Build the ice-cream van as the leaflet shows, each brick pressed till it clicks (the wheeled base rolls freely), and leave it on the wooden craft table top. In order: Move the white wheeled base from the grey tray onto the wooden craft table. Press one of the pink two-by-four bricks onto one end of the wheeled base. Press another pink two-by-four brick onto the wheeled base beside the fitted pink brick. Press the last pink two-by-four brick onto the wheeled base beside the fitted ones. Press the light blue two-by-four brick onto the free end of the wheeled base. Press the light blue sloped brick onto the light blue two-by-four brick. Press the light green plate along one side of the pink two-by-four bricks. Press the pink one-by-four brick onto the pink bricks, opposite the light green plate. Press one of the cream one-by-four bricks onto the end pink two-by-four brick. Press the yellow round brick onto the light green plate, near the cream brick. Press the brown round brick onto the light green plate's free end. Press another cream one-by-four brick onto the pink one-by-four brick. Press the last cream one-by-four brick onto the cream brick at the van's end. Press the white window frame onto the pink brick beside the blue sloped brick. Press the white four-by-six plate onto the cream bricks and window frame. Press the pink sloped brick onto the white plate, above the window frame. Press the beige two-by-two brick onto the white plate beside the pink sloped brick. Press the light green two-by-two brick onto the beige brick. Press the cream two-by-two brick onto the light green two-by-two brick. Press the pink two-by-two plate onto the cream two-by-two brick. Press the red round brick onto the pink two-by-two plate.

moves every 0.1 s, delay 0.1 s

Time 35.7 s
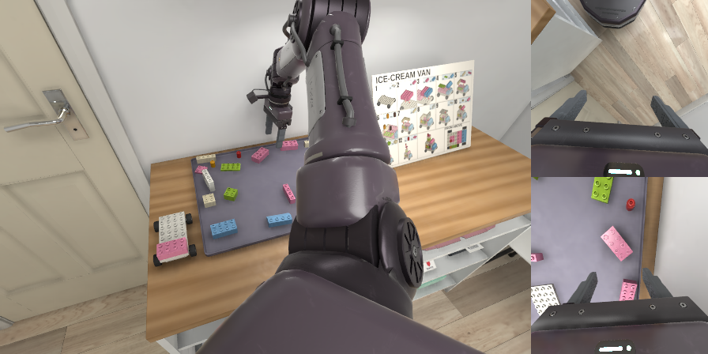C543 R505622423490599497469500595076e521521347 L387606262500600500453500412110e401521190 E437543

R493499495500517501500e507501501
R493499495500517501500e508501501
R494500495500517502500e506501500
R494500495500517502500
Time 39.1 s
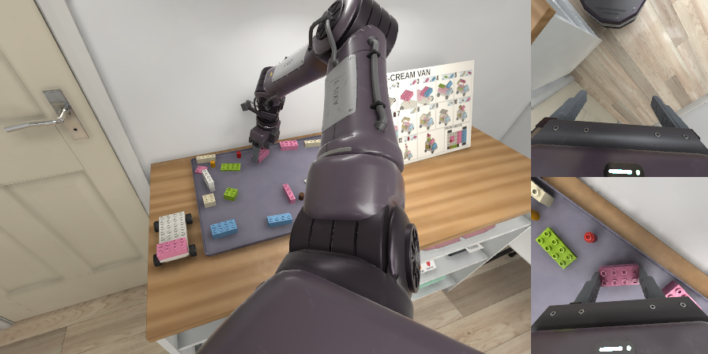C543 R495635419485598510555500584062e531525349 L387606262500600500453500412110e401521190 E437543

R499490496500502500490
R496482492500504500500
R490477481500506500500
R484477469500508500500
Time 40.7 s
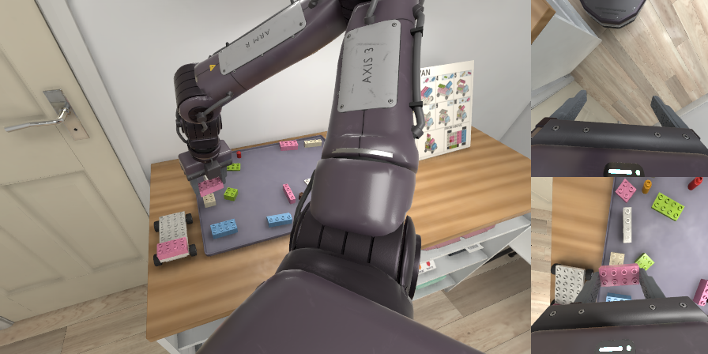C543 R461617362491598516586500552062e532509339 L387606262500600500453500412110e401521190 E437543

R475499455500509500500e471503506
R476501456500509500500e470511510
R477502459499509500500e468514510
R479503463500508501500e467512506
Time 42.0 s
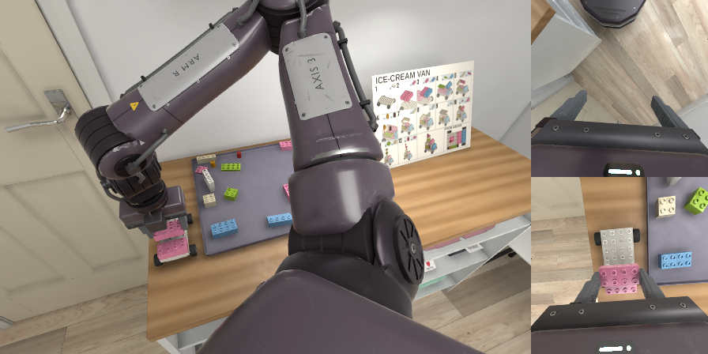C543 R443620332495598517595500530062e507515343 L387606262500600500453500412110e401521190 E437543

R500509502
R500510501
R501508499
R501506498
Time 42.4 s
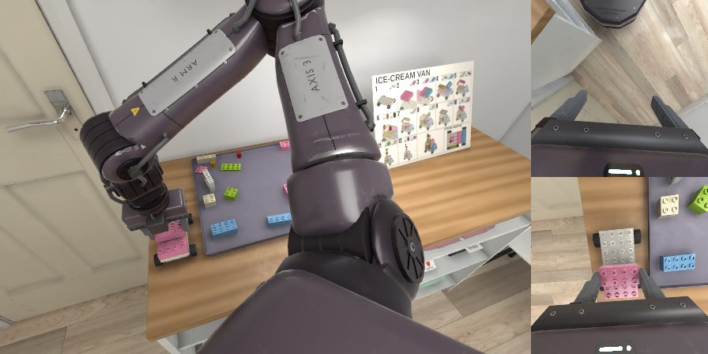C543 R443624333495598517595500530062e506516344 L387606262500600500453500412110e401521190 E437543

R501504497
R501504497
R501504497
R502503497
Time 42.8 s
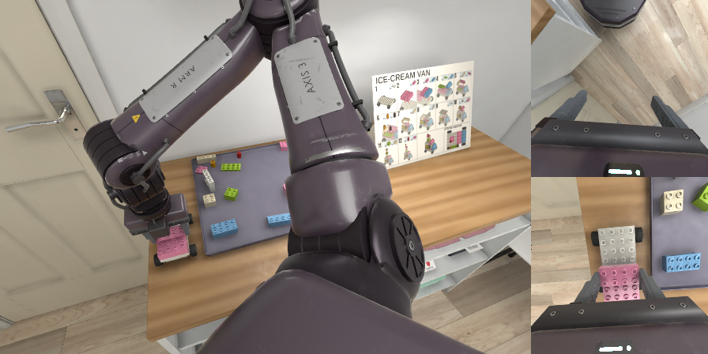C543 R443626333495598517595500530062e504517344 L387606262500600500453500412110e401521190 E437543

R502502497
R502505498
R502508498
R503512498499500500500
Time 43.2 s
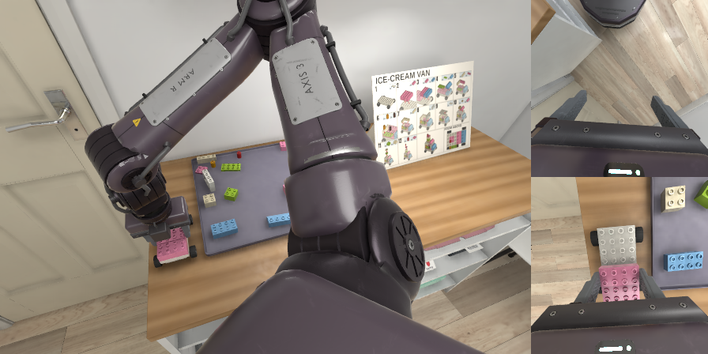C543 R443627332494598518595500530062e504517344 L387606262500600500453500412110e401521191 E437543

R503514499
R503513500
R503512500
R502507501
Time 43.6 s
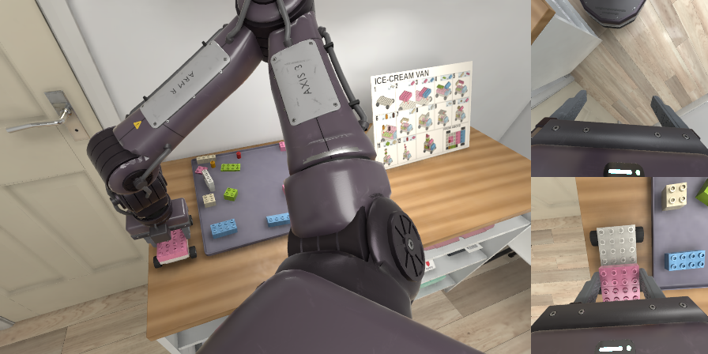C543 R443628332494598518595501530062e503518345 L387606263500600500453500412110e401521192 E437543

R501502502
R501501501
hold
hold
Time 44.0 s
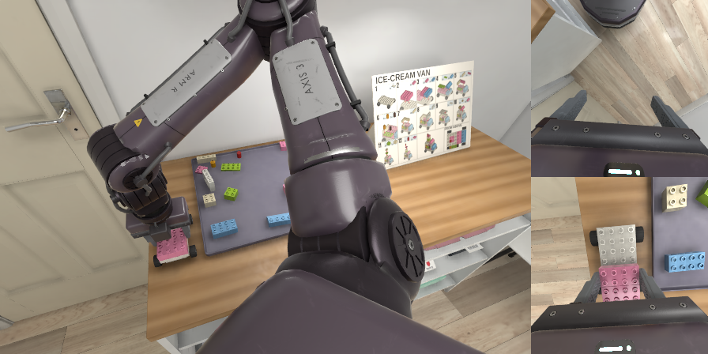C543 R443628332494598517595500530062e504517344 L387606262500600500453500412110e401521191 E437543

hold
hold
hold
hold
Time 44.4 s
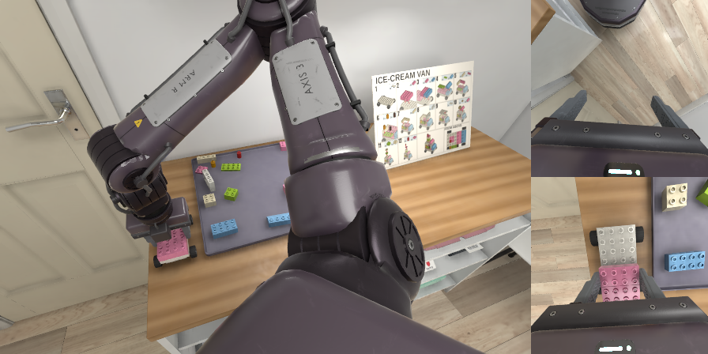C543 R443628332494598517595501530062e504518344 L387606262500600500453500412110e401521191 E437543

hold
hold
hold
R501501499500500499510
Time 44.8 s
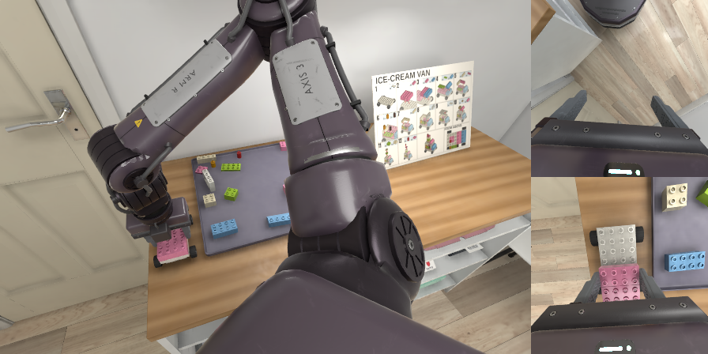C543 R443628332494598517595501530062e504518344 L387606262500600500453500412110e401521191 E437543

hold
R502501499500500500500
hold
R501499500
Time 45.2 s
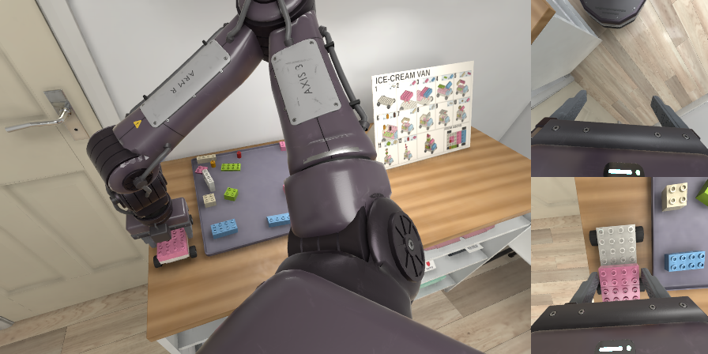C543 R444628332495598517595500530072e504518344 L387606262500600500453500412110e401521190 E437543

hold
R500493499
R500484499
R503479503500497500500
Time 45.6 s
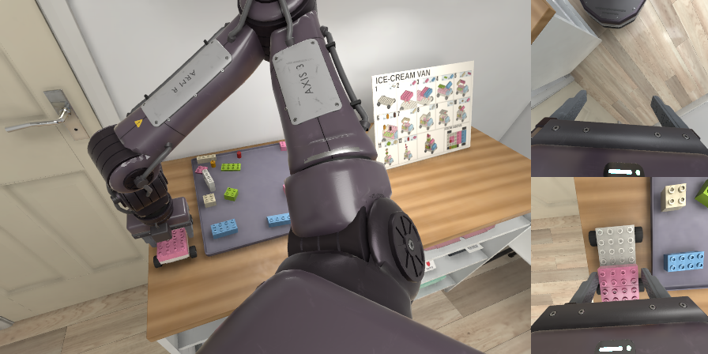C543 R444627332495598517595500530072e504517344 L387606262500600500453500412110e401521190 E437543

R508479509500491500500
R512484515499486499503
R515489518499483499500
R516493520499482499500
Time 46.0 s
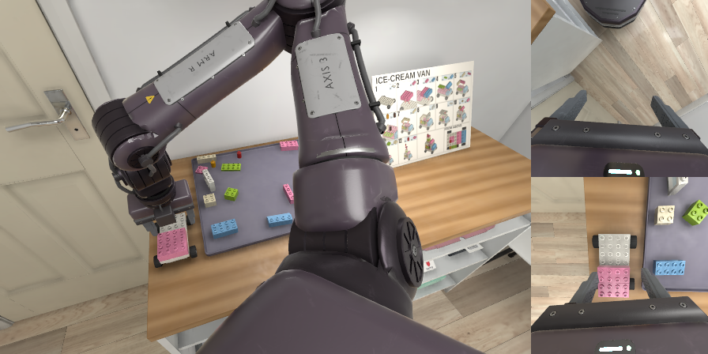C543 R446619336493599515591500542072e514515344 L387606262500600500453500412110e401521190 E437543

R516495520499482499500
R516495520500482500500e528513505
R516496520500482500500e527514505
R517496520500483499500e523513503
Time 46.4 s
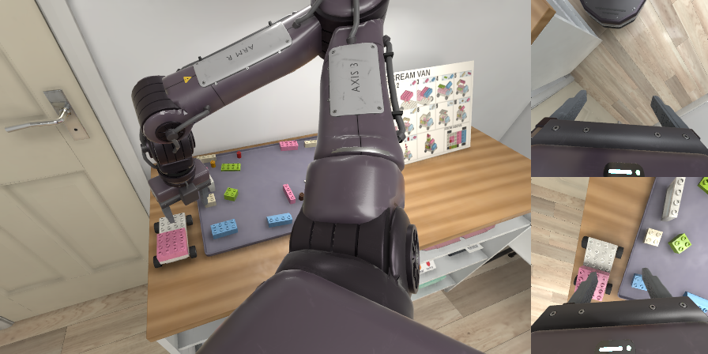C543 R453617345490599511576500565075e529519346 L387606262500600500453500412110e401521190 E437543

R516497520500483499500
R517497520500482499500
R517497520500482499500
R517498520500482498500
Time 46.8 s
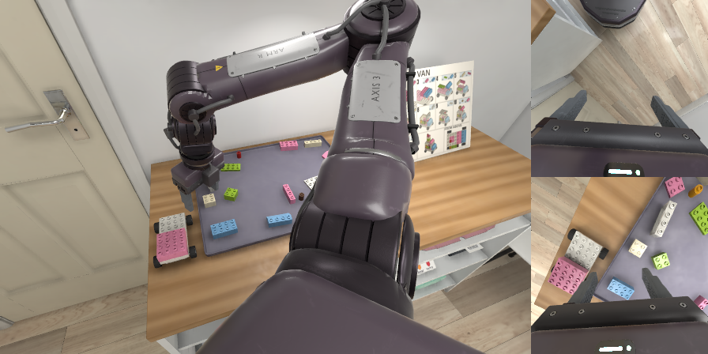C543 R460616354488599507556500583075e540526347 L387606262500600500453500412110e401521190 E437543

R517498519500482498500e509501497
R517498519500482499500e507493494
R517498520500482499500e505491494
R518498521500483499500e503492495
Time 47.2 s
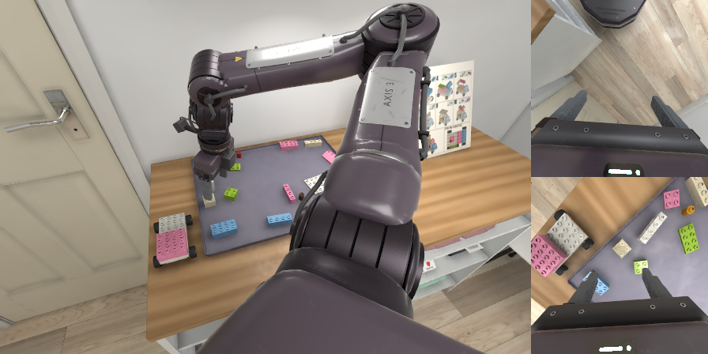C543 R468615363488599503531500595075e546527345 L387606262500600500453500412110e401521190 E437543

R517499520500483499500
R517499520501482499500
R517499520501482499500
R518499520500482499500
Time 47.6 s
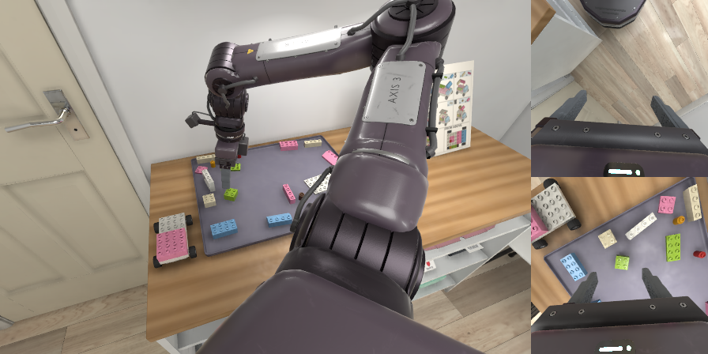C543 R475615373489599500504500600075e548524343 L387606262500600500453500412110e401521190 E437543

R518499520500482498500
R517500520501482498500
R517500520501482499500
R517500520501483499500
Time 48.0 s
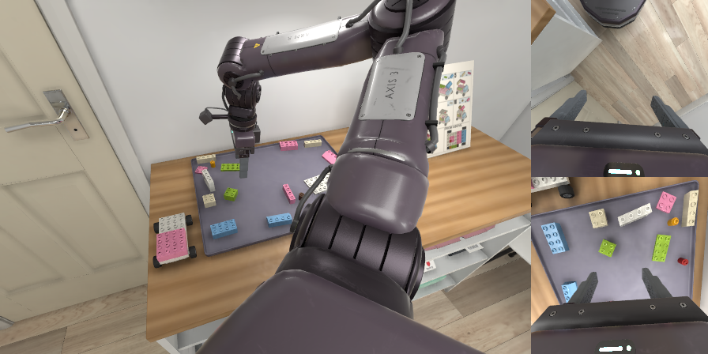C543 R483615383492600498476500597075e546521342 L387606262500600500453500412110e401521190 E437543

R517500520501483499500
R517500520501482499500
R517501520501482499500
R518501520501482499500
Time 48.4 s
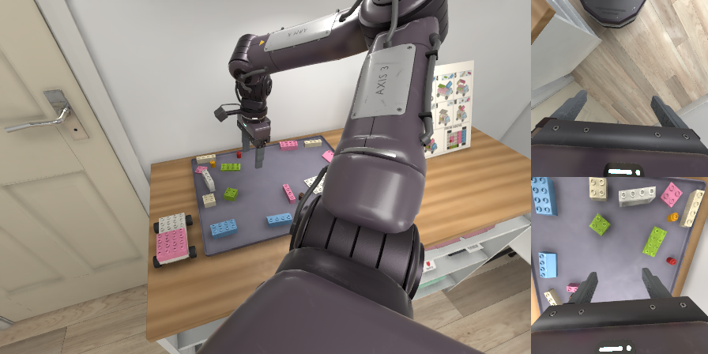C543 R490616392494600497451500587075e543518342 L387606262500600500453500412110e401521190 E437543

R517501520501482499500
R517501520501483499500
R517501520501483499500e481496503
R517501520501482500500e479495502
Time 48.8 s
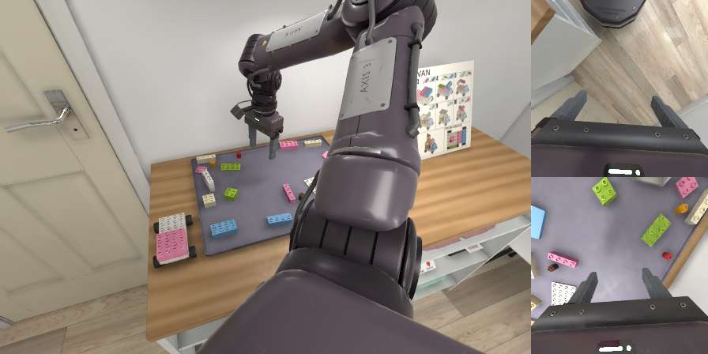C543 R498617402497600496429500570075e537517343 L387606262500600500453500412110e401521190 E437543

R517501520501482500500e479497502
R517502520501483499500e478500503
R516503520502483499500e476501504
R516503521502483500500e476503504
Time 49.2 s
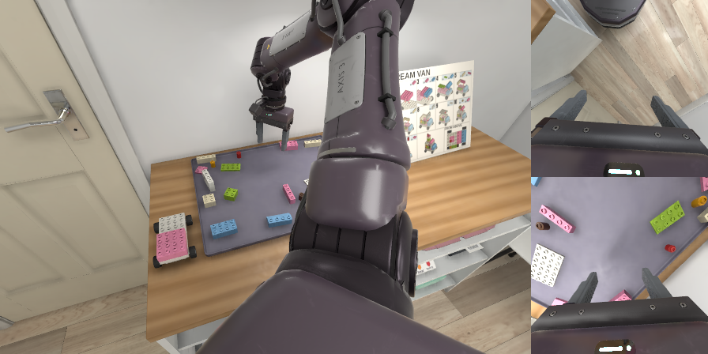C543 R505618412498600496412500548075e529515343 L387606262500600500453500412110e401521190 E437543

R517503520501483500500e479507506
R517503520501482500500e482512508
R516504520502482500500e486516510
R516506520502482500500e491520511
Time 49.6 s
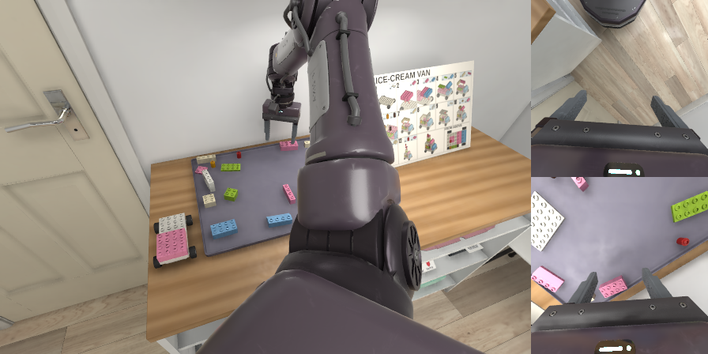C543 R513620421500600497403500523075e520517346 L387606262500600500453500412110e401521190 E437543

R515507520502483501500e495524512
R513509517501484501500e499527512
R511511512501486500500e500526511
R507509507501490500500e500520508
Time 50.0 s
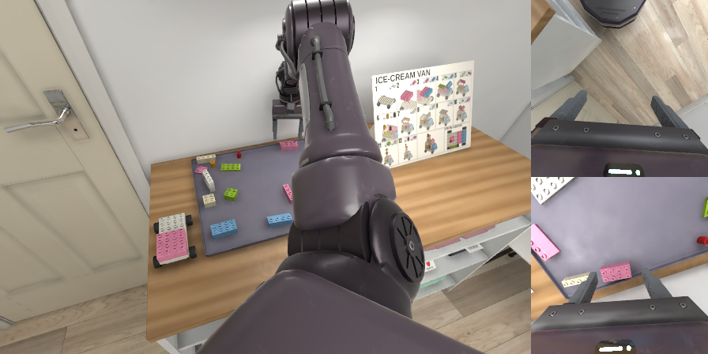C543 R519624430500600499400500496075e518526350 L387606262500600500453500412110e401521190 E437543

R503503502
hold
R500498498
hold
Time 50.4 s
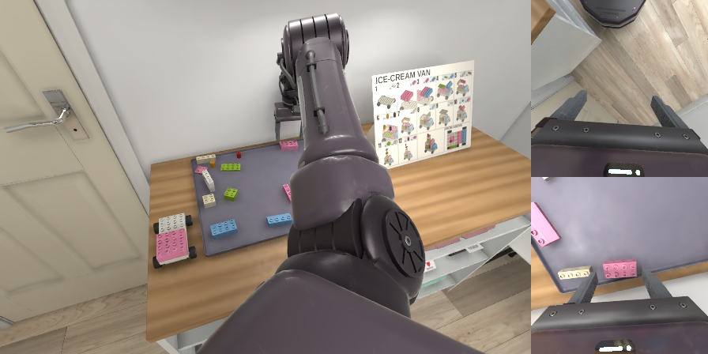C543 R521626433500600500401500487075e518531352 L387606262500600500453500412110e401521189 E437543

R500502499
R500506499
R500511499
R500516499
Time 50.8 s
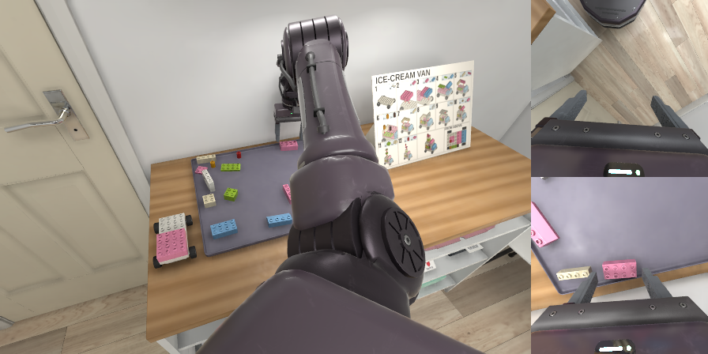C543 R521628433500600500401500487075e518532352 L387606262500600500453500412110e401521190 E437543

R501516498e497518505
R501510498e497513503
R500504498e499509502
hold
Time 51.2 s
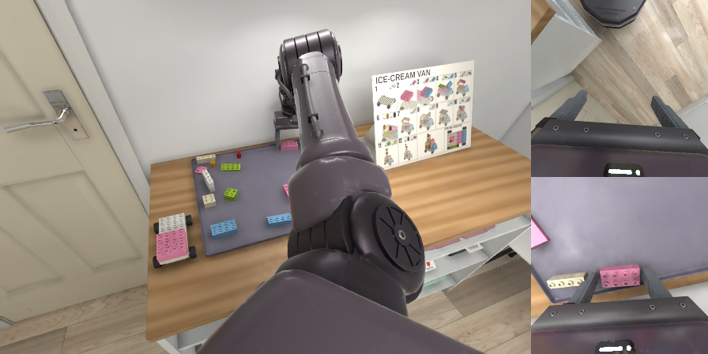C543 R521635433501600500401501488075e517537353 L387606262500600500453500412110e401521190 E437543

R501499498
hold
R500499498500500500460
R500499498500500500460
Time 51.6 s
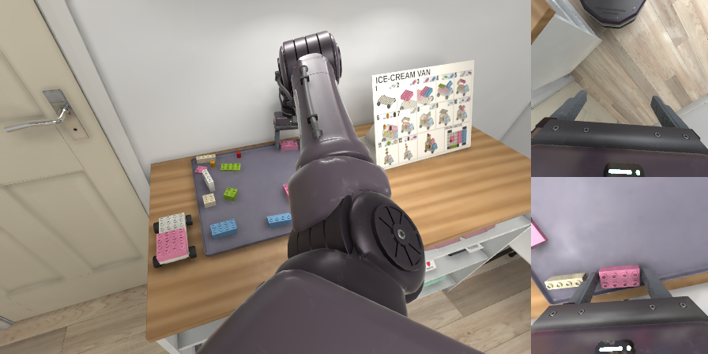C543 R521635433500600500401500487075e517538354 L387606262500600500453500412110e401521190 E437543

R500499498500500500460
R501498498501500500460
R501498498501500500490
R500499498500500500490
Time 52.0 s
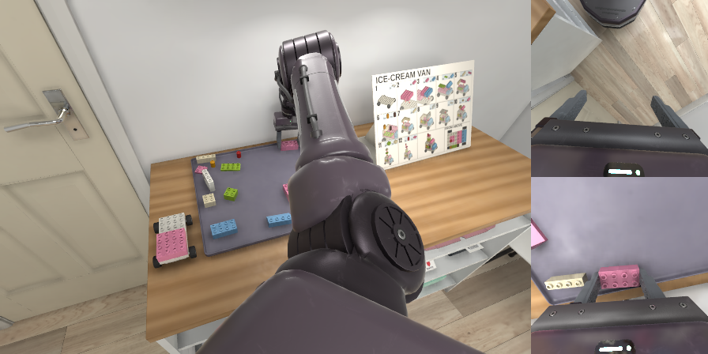C543 R521635433500600500401500488062e517537354 L387606262500600500453500412110e401521190 E437543

R500499498500500500490
hold
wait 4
R498490496500504500500
R495482492500509500500
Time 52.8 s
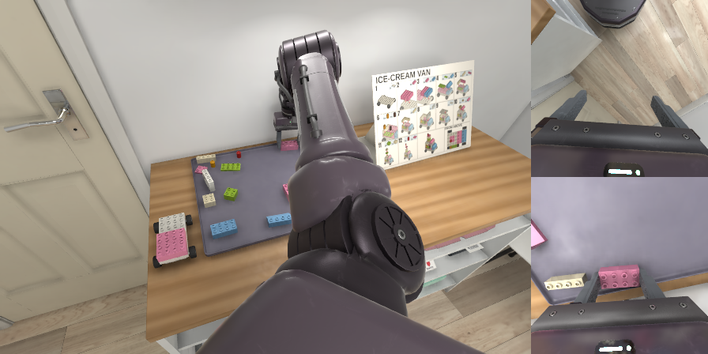C543 R521635433500600500401500488062e517537354 L387606262500600500453500412110e401521190 E437543

R491481487500513500500
R487484482500516500500
R485486480500518500500
R485488480500518500500
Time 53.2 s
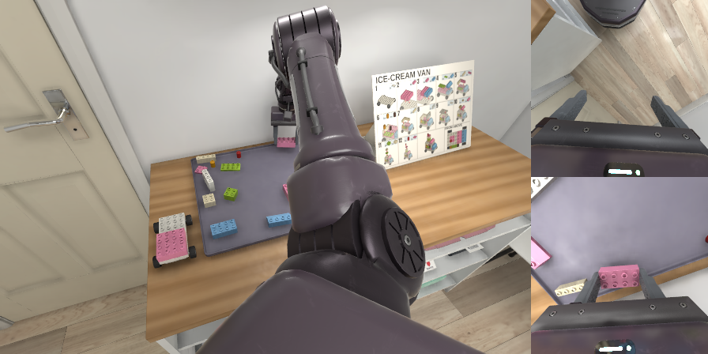C543 R517628428500600500400500507062e514527350 L387606262500600500453500412110e401521190 E437543

R484491480500518500500
R484492479500518500500
R484493479500517500500
R483493479500517500500
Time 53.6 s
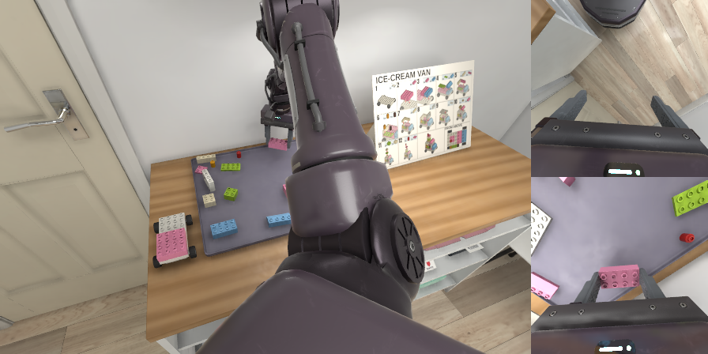C543 R510624420500600500406500535062e510517345 L387606262500600500453500412110e401521190 E437543

R483494478499518501500
R483494479499518501500e505487492
R484494479500518500500e510488493
R484495479500518500500e512490494
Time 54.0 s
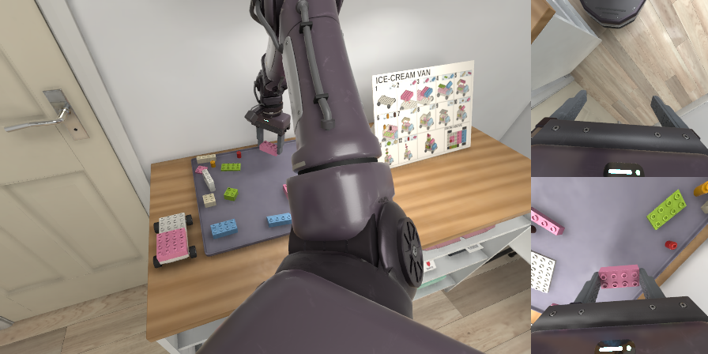C543 R502622411500600500419500559062e510510340 L387606262500600500453500412110e401521190 E437543

R484495478500518500500e514493496
R483496478500517500500e515495498
R483496479500517500500e516499500
R484496479500518500500e516502502
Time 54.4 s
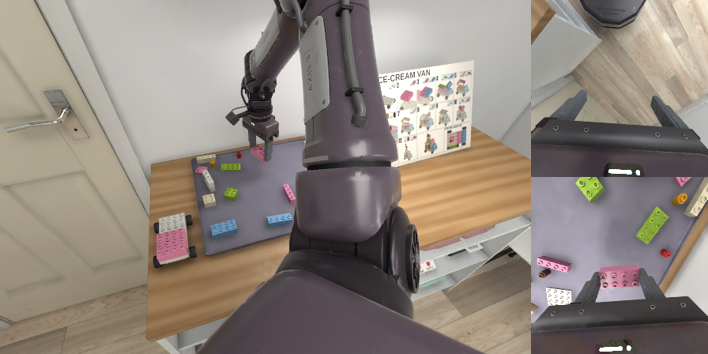C543 R494621402500600500438500579062e517506337 L387606262500600500453500412110e401521190 E437543

R484496478500518500500e516505504
R484497478500518500500e516508506
R483497479500518500500e515511508
R483497479500518500500e510509507
